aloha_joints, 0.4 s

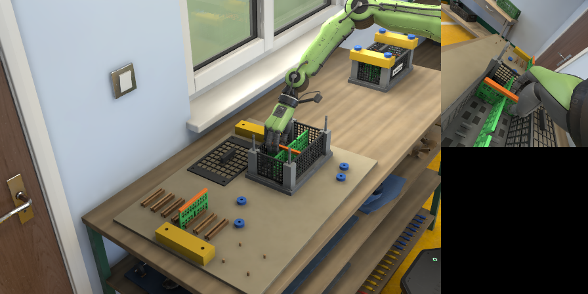R joints -48 102 75 15 100, 459 -590 97, 9 -2 -100, 100 3 9, 22, tips 15 29 125, 24 65 125, 6 66 126, -10 40 66. Torso joints 735. Base. Camera 1614 209 1037, -62 -56 -55, -64 77 -6
[-0.837, 1.787, 1.303, 0.264, 1.752, 0.23, 0.015, 0.029, 0.125, 0.024, 0.065, 0.125, 0.006, 0.066, 0.126, -0.010, 0.040, 0.066, 0.735, 0.000, 0.000, 0.000]

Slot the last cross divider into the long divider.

[-0.835, 1.785, 1.300, 0.267, 1.750, 0.23, 0.015, 0.028, 0.125, 0.024, 0.065, 0.126, 0.006, 0.066, 0.126, -0.010, 0.040, 0.065, 0.760, 0.000, 0.000, 0.000]
